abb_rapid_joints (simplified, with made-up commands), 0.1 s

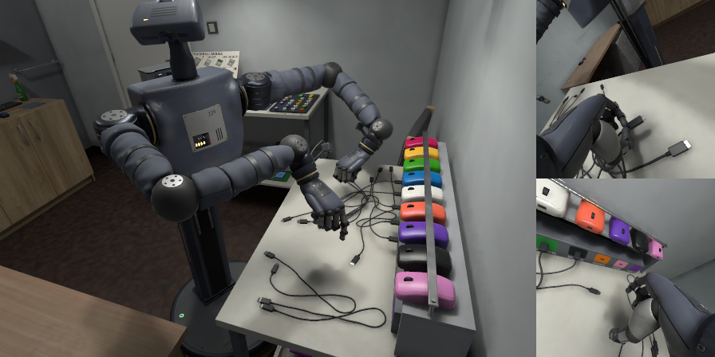R joints 82 5 -90 96 -135 91 -88, 513 92 122, 0 0 -100, 100 -1 0, 50, tips 15 2 124, 15 91 125, 6 43 74, -10 40 66, -21 39 59. L joints 77 86 -101 102 -56 77 71, 325 395 39, -4 -3 -100, 39 92 -4, 0, tips 18 -37 105, 19 -52 107, 7 -43 70, -10 -41 62, -22 -40 56. Torso joints 688. Base. Camera 947 -409 672, -69 51 -51, 63 77 -8
T_ROB_R: MoveAbsJ [81.8,4.7,-90.5,96.2,-135.3,91.1,-88.5], v10, fine, tool0;
T_ROB_R: g_MoveTo 49.8;
T_ROB_R: Set_thumb [15.2,2.3,124.4];
T_ROB_R: Set_index [15.4,90.8,125.1];
T_ROB_R: Set_middle [6.0,43.4,74.4];
T_ROB_R: Set_ring [-10.1,40.3,66.2];
T_ROB_R: Set_little [-21.0,38.8,59.3];
T_ROB_L: MoveAbsJ [77.2,86.1,-101.4,101.5,-56.0,76.8,71.1], v10, fine, tool0;
T_ROB_L: g_MoveTo 0.0;
T_ROB_L: Set_thumb [17.6,-37.3,105.4];
T_ROB_L: Set_index [19.5,-51.8,107.4];
T_ROB_L: Set_middle [6.8,-43.2,69.7];
T_ROB_L: Set_ring [-9.6,-41.2,62.0];
T_ROB_L: Set_little [-21.7,-39.9,56.1];
Set_torso [687.8];
Set_base [0.0,0.0,0.0];

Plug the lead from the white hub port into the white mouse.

T_ROB_R: MoveAbsJ [81.7,4.7,-90.6,96.2,-135.4,91.0,-88.4], v10, fine, tool0;
T_ROB_R: g_MoveTo 49.9;
T_ROB_R: Set_thumb [15.0,2.6,124.5];
T_ROB_R: Set_index [15.5,90.4,125.1];
T_ROB_R: Set_middle [6.0,43.4,74.5];
T_ROB_R: Set_ring [-10.2,40.4,66.8];
T_ROB_R: Set_little [-20.7,38.8,59.4];
T_ROB_L: MoveAbsJ [84.0,78.6,-104.7,102.9,-58.6,84.7,67.0], v300, fine, tool0;
T_ROB_L: g_MoveTo 0.3;
T_ROB_L: Set_thumb [18.5,-43.1,103.5];
T_ROB_L: Set_index [20.5,-45.8,104.4];
T_ROB_L: Set_middle [6.8,-44.2,68.6];
T_ROB_L: Set_ring [-9.6,-41.4,61.1];
T_ROB_L: Set_little [-20.7,-39.9,55.1];
